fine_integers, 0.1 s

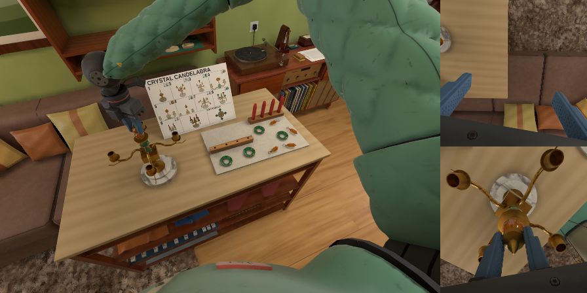R 612 166 280, -1 0 -100, -49 -87 0, 27. L 538 598 556, 0 0 -100, 0 100 0, 110. Base. Head -9 50. Camera 136 -63 706, 63 -8 -78, -16 -99 -3
61232,16577,28033,-30390,7918,118,2693,53844,59805,55630,41,-31393,-8,11000,0,0,0,-1630,8751

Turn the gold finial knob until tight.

61284,16687,28128,-29949,9639,-15,29,53700,59976,55679,75,-31403,1,11000,4,-3,2,-1626,8750
